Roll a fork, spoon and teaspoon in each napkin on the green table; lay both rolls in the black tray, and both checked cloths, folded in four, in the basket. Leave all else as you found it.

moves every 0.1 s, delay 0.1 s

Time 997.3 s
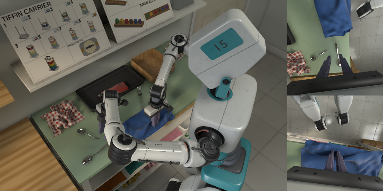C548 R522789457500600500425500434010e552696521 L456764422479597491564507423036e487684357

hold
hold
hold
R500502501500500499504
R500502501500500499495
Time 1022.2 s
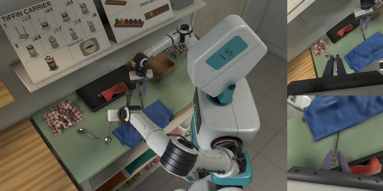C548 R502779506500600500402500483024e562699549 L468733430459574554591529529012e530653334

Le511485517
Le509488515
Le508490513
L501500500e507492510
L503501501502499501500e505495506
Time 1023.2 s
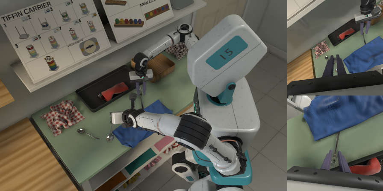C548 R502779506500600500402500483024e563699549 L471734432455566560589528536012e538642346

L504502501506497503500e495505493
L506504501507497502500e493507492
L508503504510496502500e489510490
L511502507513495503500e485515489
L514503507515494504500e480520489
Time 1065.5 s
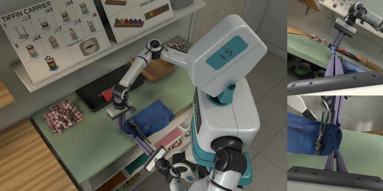C548 R474779446495600496424494435010e519697509 L496779428435499576563443553003e554758306

R502498502499500502500 L502499501495500505500
R503497503498500502500 L503498503493500508500
R504497503498500502500 L504498504491500511500
R505496504498500502500 L505498503489500513500
R505495505497500503500 L505498503488500513500
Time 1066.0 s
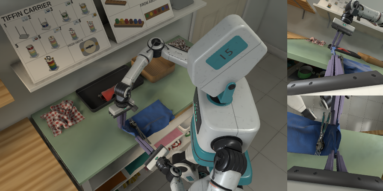C548 R476778447492599493425490435010e521696513 L497778429435500576568456558003e554759307

R505495506497500503500 L505498504489500513500
R506496505497500503500 L505497504489500513500
R506497505498500503500 L505497504489500513500
R506497505498500503500 L505498504489500513500
R506497506497500503500 L504499503489500514500
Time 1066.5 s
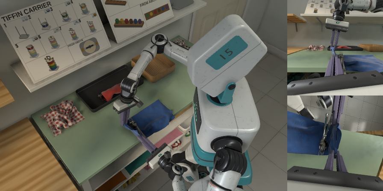C548 R479776449486598488426482436010e526695520 L500777431435500576576488564003e553759307

R506498506497500503500 L504500503489500514500
R507498506497500502500 L505501504489500513500e495500503
R506498505498500502500 L505501503489500513500
R506499506498501503500 L504501503488500513500
R507500506498501503500 L505501504488500513500
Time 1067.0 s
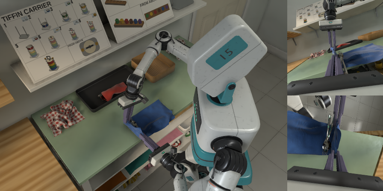C548 R482775452481597483427475437010e532696528 L502777433435499576574521564003e551759309

R506501506498500503500 L505501504489500513500
R506502506498500502500 L505501503489500513500
R507502506497500502500 L504502503489500513500
R507502506497500503500 L504502503489500513500
R506502506498500503500 L504502502489500513500
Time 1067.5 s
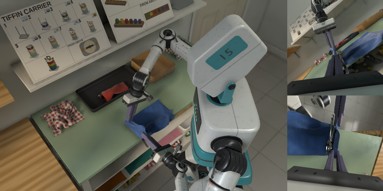C548 R486775456476595479428468439010e538697534 L505778435435499576565552556003e550760311

R506503505498500502500 L504503502489500513500
R506504505498500502500 L504504503489500513500
R505504505498500502500 L504503503489500513500
R505504504499500502500 L504503502489500512500e495499502
R504504504499500502500 L503503501489500512500
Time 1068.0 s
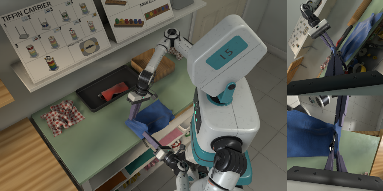C548 R489777458471593475430462440010e545700540 L507779437435499576548577542003e550761313

R503503503 L503502501492500509500
R502502502499500501500 L502502501495500506500
R501501501 L501501501497500503500
L501500500
hold
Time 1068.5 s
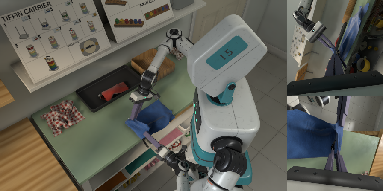C548 R491778460469591474431459440010e548701542 L508781437435499576536588531003e548761314

hold
hold
R501501501 L501501500498500503500
R502502502 L502502501495500506500
R503504503499500501500 L503503502492500509500
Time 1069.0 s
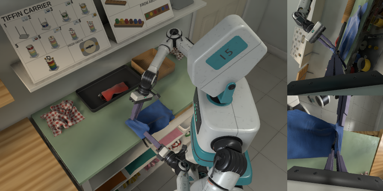C548 R491779460469591474431460440010e548701542 L508781438435499576533590529003e548762314

R503505504 L503504502490500512500
R504505504 L503504502489500513500
R504505504 L504504503488500513500
R503506504 L504505503488500513500
R503506503e503499502 L503505502489500512500
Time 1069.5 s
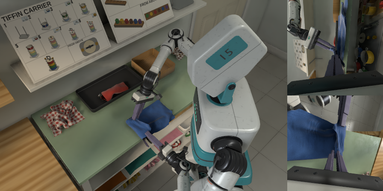C548 R493781462469591473431458441010e551703544 L510783439435499576511599510003e548763316

R502505502 L503504501491500510500
R501503502 L503502501494500507500
R501502502
L501501500499501501500
hold
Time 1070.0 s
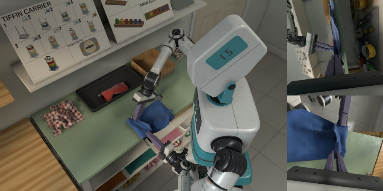C548 R495783463469591473431458441010e552703544 L511784440435499576497600499003e548763317

hold
L500499499500500500510
L500498499
L500497500
L501497500
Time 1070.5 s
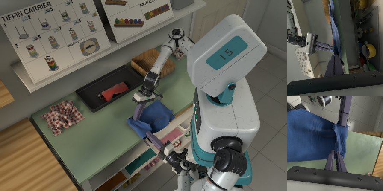C548 R495783463469591473431458441010e552703544 L511784440435499576497600498007e548763317

hold
hold
hold
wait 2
L501500499
L502500497
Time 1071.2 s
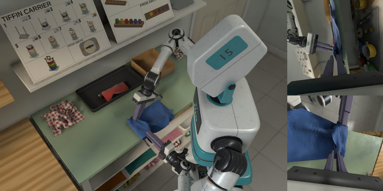C548 R494783463468591473431458441010e552703544 L511783440435499576497600498013e548763316

L504500495
L505500494
L505499494
L505498493500500500503
L506498492
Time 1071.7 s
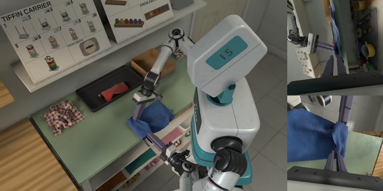C548 R494783463469591473431458441010e552703544 L513783437435499576497600498013e549762314

L506498492
L504498494e500496496
L503499496
hold
L500500499
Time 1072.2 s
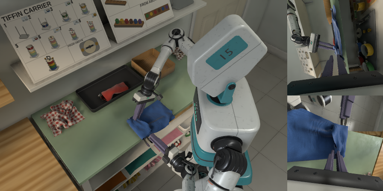C548 R494783463469591473431458441010e552703544 L516782434435499576497600498016e550760311

hold
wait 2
R499500500
R497500500 B498500500
R496500500 B496500500
R495500500500500501500 B495500500
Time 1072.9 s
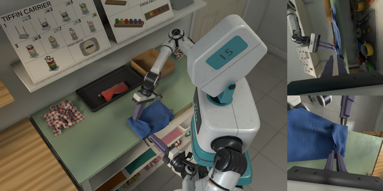C548 R494783463469591473431458441010e552703544 L516782433435499576497600498016e550760311

R494500500 B494500500
R492500500 B492500500
R491500500 B491500500
R490500501 B490500500
R489500501 B489500500
